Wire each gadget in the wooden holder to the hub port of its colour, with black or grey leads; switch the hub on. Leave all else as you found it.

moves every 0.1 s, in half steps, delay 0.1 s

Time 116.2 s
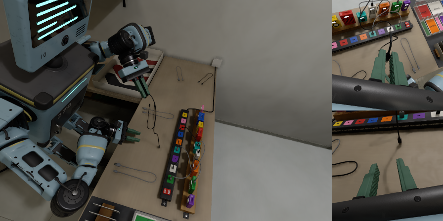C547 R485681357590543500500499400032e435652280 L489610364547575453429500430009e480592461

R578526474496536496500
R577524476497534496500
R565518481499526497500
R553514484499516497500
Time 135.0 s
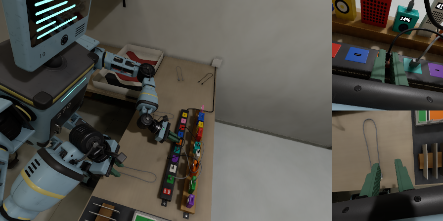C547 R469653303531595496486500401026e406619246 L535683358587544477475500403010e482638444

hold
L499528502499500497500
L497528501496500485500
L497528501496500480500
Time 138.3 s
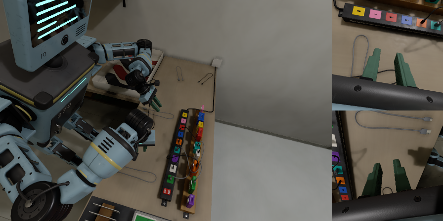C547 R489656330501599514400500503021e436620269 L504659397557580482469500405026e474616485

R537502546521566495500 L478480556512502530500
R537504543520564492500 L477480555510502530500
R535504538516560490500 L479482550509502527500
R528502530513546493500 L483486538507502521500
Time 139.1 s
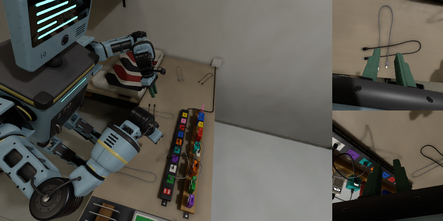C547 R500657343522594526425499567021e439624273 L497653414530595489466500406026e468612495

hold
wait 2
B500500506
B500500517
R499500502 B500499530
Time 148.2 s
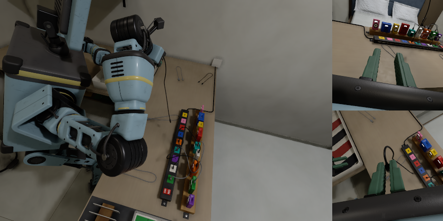C547 R499580383537572559585501447009e481592293 L467650447587509451451498413026e364646527

R500482500 L503500490
hold
hold
hold
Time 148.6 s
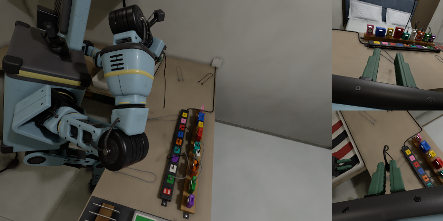C547 R499577383537572559585500447009e481591294 L467650445585505448448500414026e364648526

hold
hold
hold
hold
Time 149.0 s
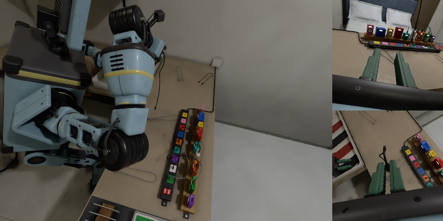C547 R499577383537572559585500447009e481591294 L467650445586505448448500414026e364648526

hold
hold
hold
hold
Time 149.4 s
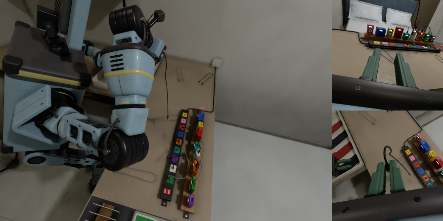C547 R499577383537572559585500447009e481591294 L467650445586505448448500414026e364648526

hold
hold
hold
hold
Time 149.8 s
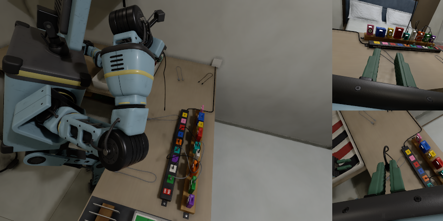C547 R499577383537572559585500447009e481591294 L467650445586505448448500414026e364648526

hold
hold
hold
hold
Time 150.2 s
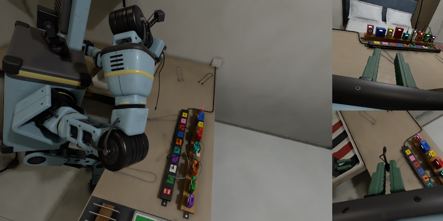C547 R499577383537572559585500447009e481591294 L467650445586505449448500414026e364648526

hold
hold
hold
hold
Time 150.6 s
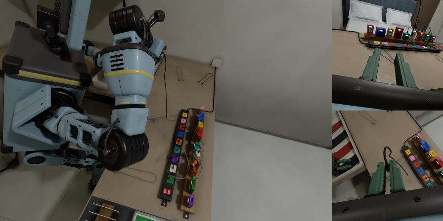C547 R499577383537572559585500447009e481591294 L467650445586505449448500414026e364648526

hold
hold
hold
hold
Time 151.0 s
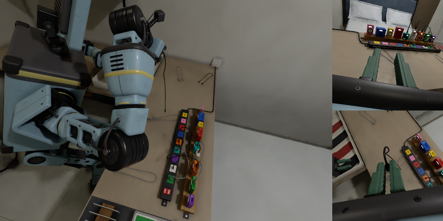C547 R499577383537572559585500447009e481591294 L467650445586505449448500414026e364648526

hold
hold
hold
hold
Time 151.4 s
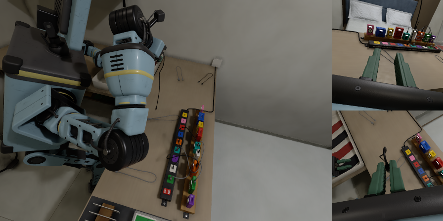C547 R499577383537572559585500447009e481591294 L467650445586505449448500414026e364648526

hold
hold
hold
hold
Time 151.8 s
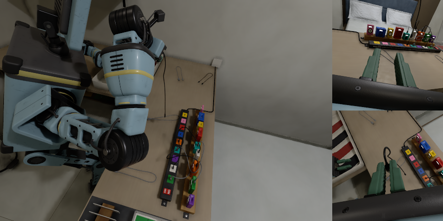C547 R499577383537572559585500447009e481591294 L467650445586505449448500414026e364648526

hold
hold
hold
hold
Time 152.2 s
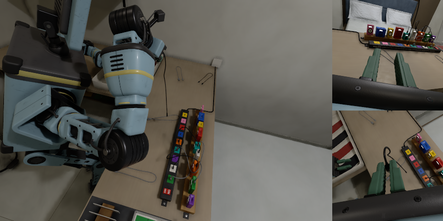C547 R499577383537572559585500447009e481591294 L467650445586505449448500414026e364648526

hold
hold
hold
hold
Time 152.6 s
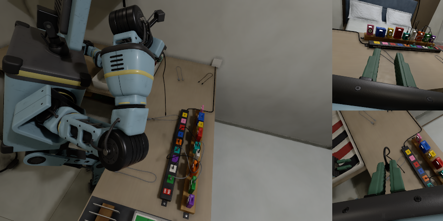C547 R499577383537572559585500447009e481591294 L467650445586505449448500414026e364648526

hold
hold
hold
hold
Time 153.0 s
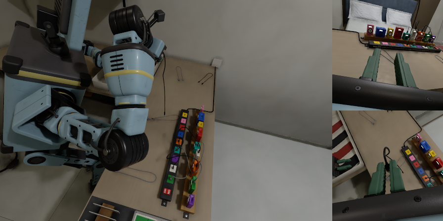C547 R499577383537572559585500447009e481591294 L467650445586505449448500414026e364648526

hold
hold
hold
hold
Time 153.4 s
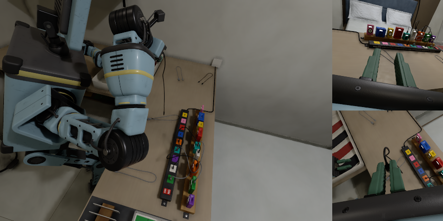C547 R499577383537572559585500447009e481591294 L467650445586505449448500414026e364648526

hold
hold
hold
hold
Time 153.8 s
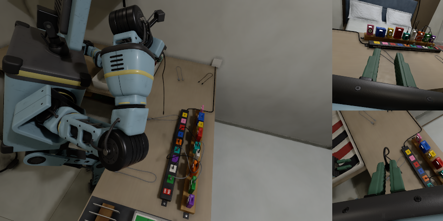C547 R499577383537572559585500447009e481591294 L467650445586505448448500414026e364648526

hold
hold
hold
hold
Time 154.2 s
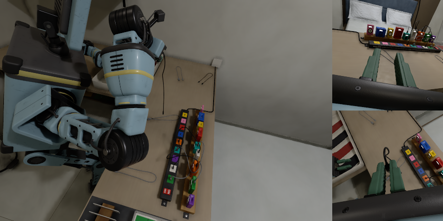C547 R499577383537572559585500447009e481591294 L467650445586505449448500414026e364648526

hold
B500500497
B500499490
B499498478
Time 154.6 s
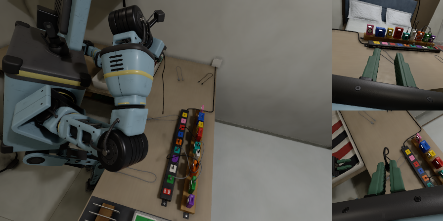C547 R499577381538572559584500446009e480591293 L468650444585505447447500415026e366648526

B499496465
B498495454
B498495445
B498494437
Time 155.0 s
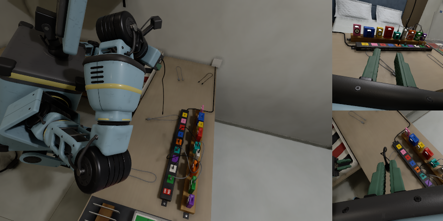C547 R498577362545572553576500435009e467591277 L475650428577505437437500423026e384648523

B497493430
B497493427
B497492425
B497492426
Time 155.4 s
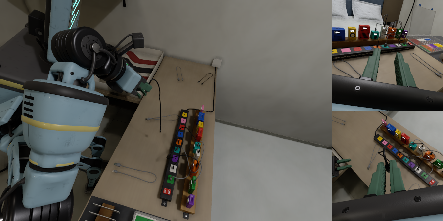C547 R490577331556572542560500420009e441591255 L482650401561505421421500439026e415648513

L500500500 B497493428
B497494432
B498494436
B498494445
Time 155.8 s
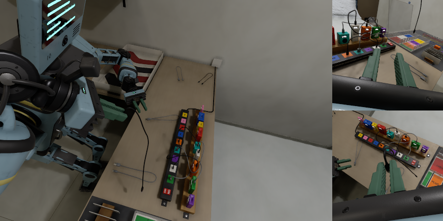C547 R475577303563572529542500409009e412591240 L483650373543505410410500457026e441648498

B498495455
B499497466
B500498478
B500499490
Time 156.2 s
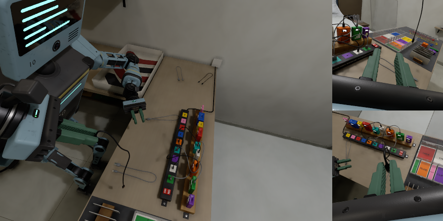C547 R466577291566571522531500405009e396591234 L481650359533505406406500467026e453648487

hold
hold
hold
hold
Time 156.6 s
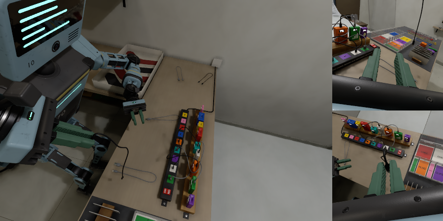C547 R466577290566572522531500405009e395591234 L481650359533505406406500467026e454648487

hold
hold
R504504511 L499504497502498501506
R508510524 L497510496504494502500
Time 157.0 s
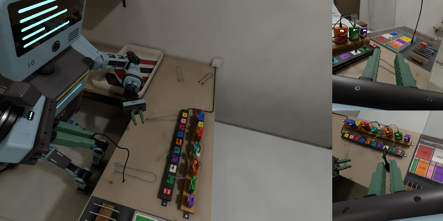C547 R466578291566572522531500405009e396591234 L481650359533506406406500467033e454648487

R513518545 L496520494506488505500
R519522561 L496528491508482506500
R523524570 L493532487510480507500
R522526572e541484525 L493532487512480508500
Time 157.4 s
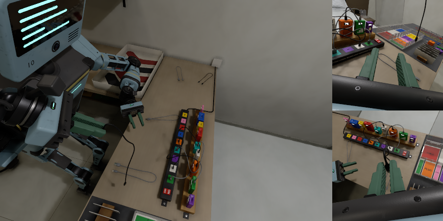C547 R470582303566572522531500405009e403589238 L480656357544513411410498455032e455653482

R522528572 L492532489512480508500
R521528573 L492532489510480507500
R523528574 L493532487510480507500
R521526573 L492532489512480508500
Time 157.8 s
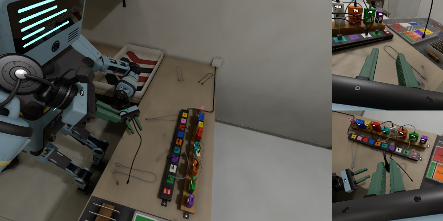C547 R475588319566572522531500405009e414587245 L479663354556522420418497442032e457660474

R522528572e545486540 L492532489512480508500
R522528567 L492532489510480507500
R516532553 L492532489510478507500
R511538537 L492532489510480507500
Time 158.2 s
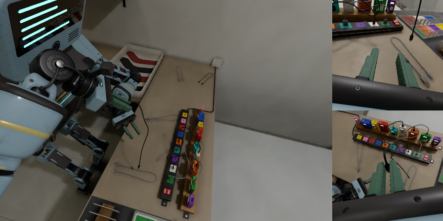C547 R479595334566572522531500405009e423585253 L478669352566531431428498430032e457668463

R501498498 L502502501500500500500
hold
hold
hold
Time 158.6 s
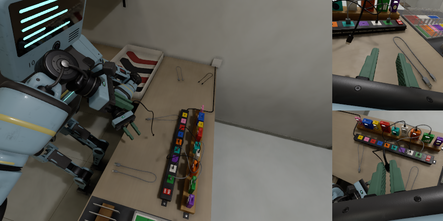C547 R479594333566572522531501405009e423585253 L478669352566531431428498430032e457668463

R502502501
hold
hold
hold
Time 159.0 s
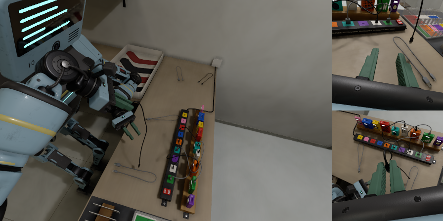C547 R479595333566572522531501405009e423585253 L478669352566531431428498430032e457668463

hold
hold
hold
hold
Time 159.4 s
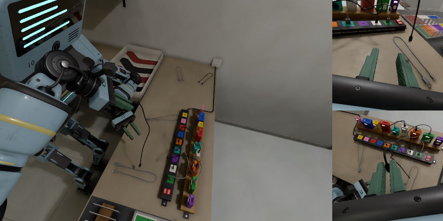C547 R479595333566572522531501405009e423585253 L478669352566531431428498430032e457668463

hold
hold
hold
hold
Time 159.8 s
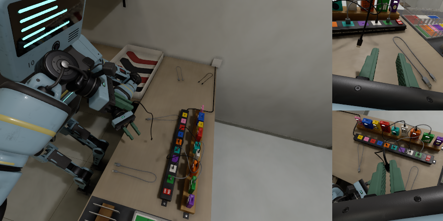C547 R479595333566572522531501405009e423585253 L478669352566531431428498430032e457668463

hold
hold
hold
hold
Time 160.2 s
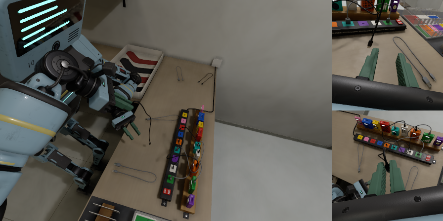C547 R479595333566572522531501405009e423585253 L478669352566531431428498430032e457668463

hold
hold
hold
hold
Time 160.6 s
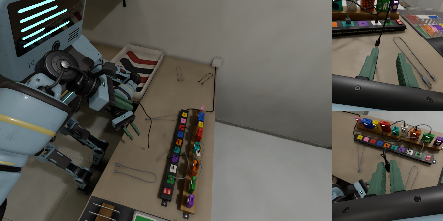C547 R479595333566572522531501405009e423585253 L478669352566531431428498430032e457668463

hold
hold
hold
hold
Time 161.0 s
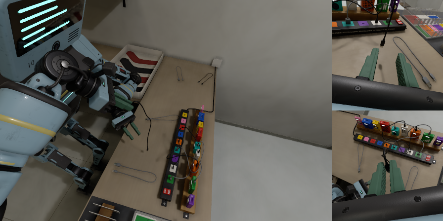C547 R479595333566572522531501405009e423585253 L478669352566531431428498430032e457668463

hold
hold
hold
hold
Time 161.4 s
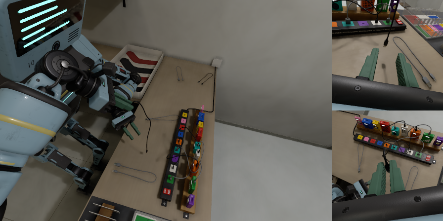C547 R479595333566572522531501405009e423585253 L478669352566531431428498430032e457668463

hold
hold
hold
hold
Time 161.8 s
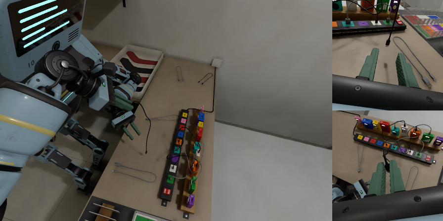C547 R479595333566572522531501405009e423585253 L478669352566531431428498430032e457668463

hold
hold
hold
hold
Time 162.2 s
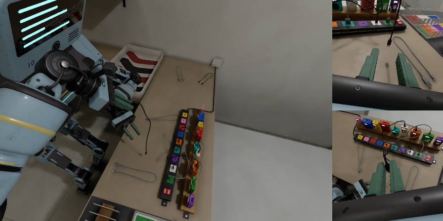C547 R479595333566572522531501405009e423585253 L478669352566531431428498430032e457668463

hold
hold
hold
hold
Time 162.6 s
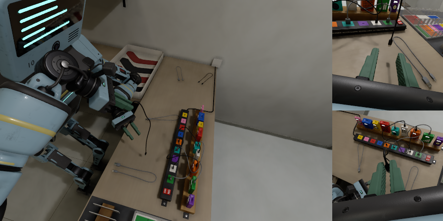C547 R479595333566572522531501405009e423585253 L478669352566531431428498430032e457668463

hold
hold
hold
hold
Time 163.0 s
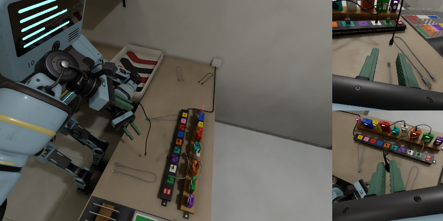C547 R479595333566572522531501405009e423585253 L478669352566531431428498430032e457668463

hold
Le521476499
Le539454497
Le543446495
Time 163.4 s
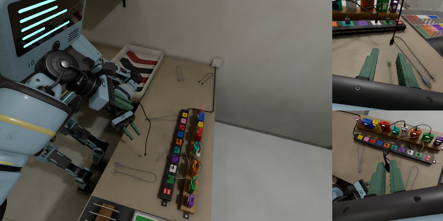C547 R479595333566572522531501405009e423585253 L478669352566531431428498430032e462663463

Le539446493
L500498500e537446489
Le534446486
Le532444485
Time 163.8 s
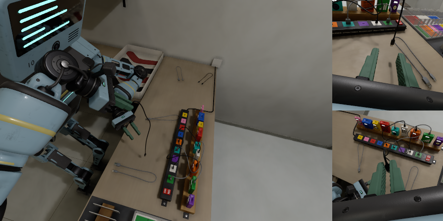C547 R479595333566572522531501405009e423585253 L478669352566531431428497430032e470651461

Le531442482
Le530442479
Le529440474
L500498500e525440472
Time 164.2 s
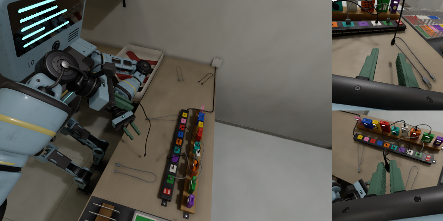C547 R479595333566572522531501405009e423585253 L478669352566531431428497430032e476638457

Le522440473
L500500500500500500500e521438468
Le519436462
Le514440462
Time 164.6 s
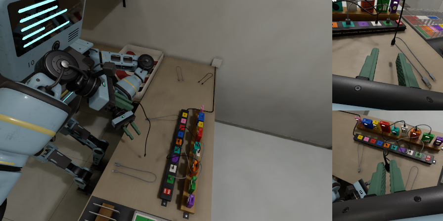C547 R479595333566572522531501405009e423585253 L478669352566531431428497430032e481625450

L500500500
hold
hold
hold
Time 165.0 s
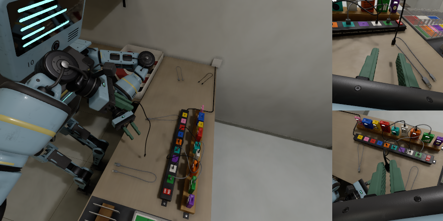C547 R479595334566572522531501405009e423585253 L478669352566531431428497430032e482621447

hold
hold
L499502497500498500500
R501500503 L499506497502496501500
